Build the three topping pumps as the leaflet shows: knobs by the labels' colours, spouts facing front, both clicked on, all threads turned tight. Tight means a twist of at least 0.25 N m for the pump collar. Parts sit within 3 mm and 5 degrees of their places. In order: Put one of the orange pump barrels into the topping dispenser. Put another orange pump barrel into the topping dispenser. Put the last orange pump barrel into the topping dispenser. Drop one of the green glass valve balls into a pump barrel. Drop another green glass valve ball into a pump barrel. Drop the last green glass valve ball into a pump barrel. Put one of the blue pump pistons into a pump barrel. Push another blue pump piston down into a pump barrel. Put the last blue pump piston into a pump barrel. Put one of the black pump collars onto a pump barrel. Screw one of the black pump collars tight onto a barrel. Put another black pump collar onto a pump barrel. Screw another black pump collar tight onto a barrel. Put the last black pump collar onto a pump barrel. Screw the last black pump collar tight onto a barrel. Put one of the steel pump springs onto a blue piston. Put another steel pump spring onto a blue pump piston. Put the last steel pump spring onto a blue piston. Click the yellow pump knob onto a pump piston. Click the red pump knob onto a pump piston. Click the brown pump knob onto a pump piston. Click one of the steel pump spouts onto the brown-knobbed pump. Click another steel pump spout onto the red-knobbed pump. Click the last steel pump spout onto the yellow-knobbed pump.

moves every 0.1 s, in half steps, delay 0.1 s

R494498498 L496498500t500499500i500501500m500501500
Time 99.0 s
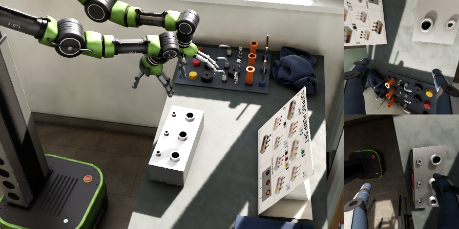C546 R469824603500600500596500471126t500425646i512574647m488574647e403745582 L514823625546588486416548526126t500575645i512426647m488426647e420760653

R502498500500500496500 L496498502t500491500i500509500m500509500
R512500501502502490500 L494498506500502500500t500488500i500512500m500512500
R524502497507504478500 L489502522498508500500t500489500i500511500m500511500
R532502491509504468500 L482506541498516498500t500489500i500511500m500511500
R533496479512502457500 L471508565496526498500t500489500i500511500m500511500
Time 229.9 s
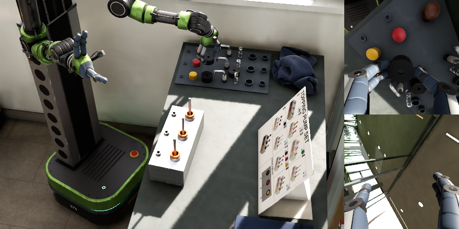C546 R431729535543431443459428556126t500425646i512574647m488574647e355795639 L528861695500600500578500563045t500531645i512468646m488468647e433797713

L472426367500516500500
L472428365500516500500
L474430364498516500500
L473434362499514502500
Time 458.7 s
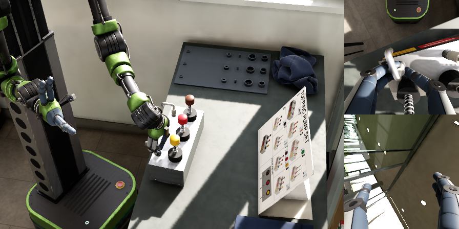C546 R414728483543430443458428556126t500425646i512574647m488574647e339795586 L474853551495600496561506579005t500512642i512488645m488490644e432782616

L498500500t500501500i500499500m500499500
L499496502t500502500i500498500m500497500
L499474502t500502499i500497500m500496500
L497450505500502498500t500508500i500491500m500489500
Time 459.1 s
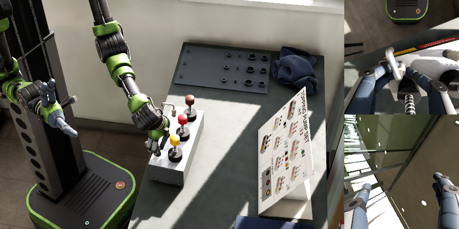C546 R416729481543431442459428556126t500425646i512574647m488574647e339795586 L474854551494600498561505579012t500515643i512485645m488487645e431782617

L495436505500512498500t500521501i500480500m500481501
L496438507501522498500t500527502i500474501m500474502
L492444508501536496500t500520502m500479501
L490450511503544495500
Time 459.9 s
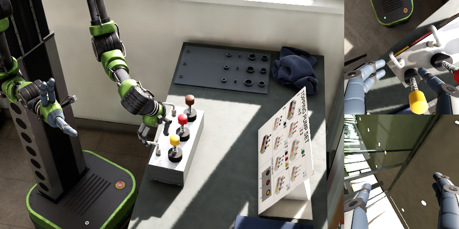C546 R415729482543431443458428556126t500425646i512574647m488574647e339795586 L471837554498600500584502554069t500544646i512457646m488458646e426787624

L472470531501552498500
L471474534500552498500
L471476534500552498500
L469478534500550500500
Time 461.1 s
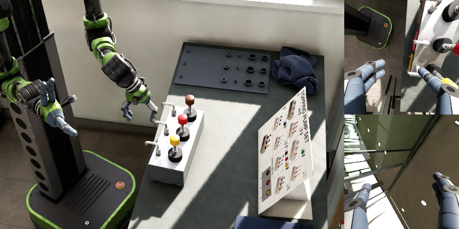C546 R415729482543431443458428556126t500425646i512574647m488574647e339795586 L457827569500600500596500473069t500544646i512457646m488457646e415796651

L495498505
hold
hold
hold
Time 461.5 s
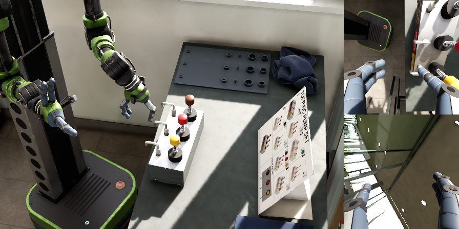C546 R415729482543431443459428556126t500425646i512574647m488574647e339795586 L457827570500600500595500468069t500544646i512457646m488457646e414796654

hold
hold
L497500503
hold
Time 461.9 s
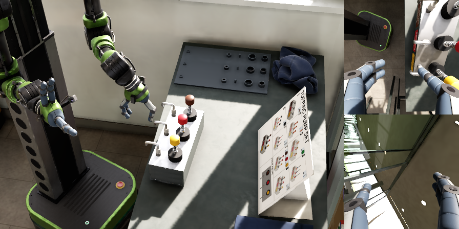C546 R415729482543431443458428556126t500425646i512574647m488574647e339795586 L457827570500600500595500468069t500544646i512457646m488457646e414796654

hold
L499500502
hold
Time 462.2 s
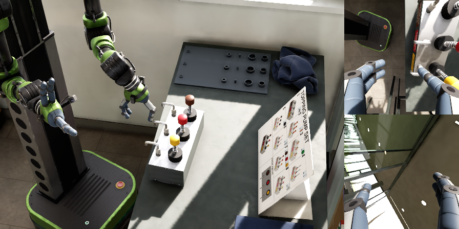C546 R415729482543431443459428556126t500425646i512574647m488574647e339795586 L456827570500600500595500468069t500544646i512457646m488457646e414796654

hold
hold
hold
hold
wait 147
done
